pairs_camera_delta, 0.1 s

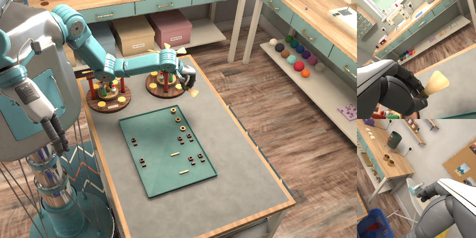R -292 33 766, -4 68 73, 71 54 -46, 96, tips 15 -12 123, 21 106 124, 4 106 125. L 37 -145 1538, -4 69 73, -72 49 -49, 8, tips 16 -35 124, 23 -58 125, 7 -57 125. Base. Camera 1208, 4 -68 -73

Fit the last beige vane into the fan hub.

R: position x=+0 y=+0 z=+0 | L: position x=-14 y=-48 z=+22 rotation rx=+0.2 ry=-3.7 rz=-3.1 grip=-8 thumb thumb_x=+0 thumb_y=-8 thumb_z=-3 index index_x=-1 index_y=+3 index_z=-1 middle middle_x=+0 middle_y=+4 middle_z=-2 | base forward=+0 left=+0 turn_left=+0.0
